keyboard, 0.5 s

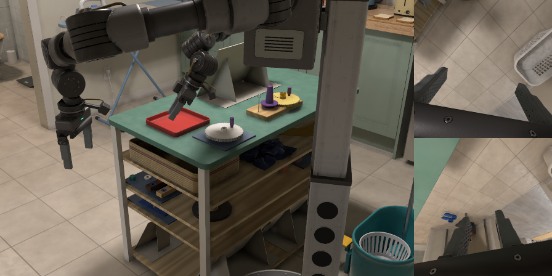R -129 663 1554, -55 84 -5, 11 1 -99, 40. L -355 613 1165, 0 100 0, -23 0 -97, 110. Base. Camera 846, 0 44 90, 100 1 0

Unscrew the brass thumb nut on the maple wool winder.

R> d61 f9 w98 i2 e13 l6
